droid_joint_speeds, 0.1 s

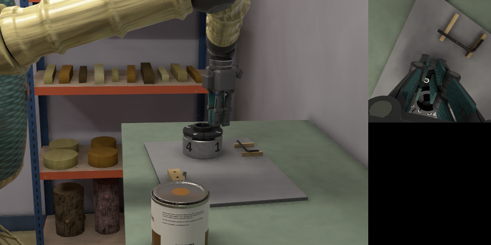R joints 109 15 65 98 107 69 -119, 706 104 96, 0 0 -100, 24 -97 0, 13. Torso joints 776. Base. Camera 300 -1291 517, 21 94 -29, 98 -21 2

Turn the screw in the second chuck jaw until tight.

[-0.11, 0.01, 0.15, 0.02, -0.15, 0.11, -1.56, 0.88, 0.000, 0.000, 0.000, 0.00]
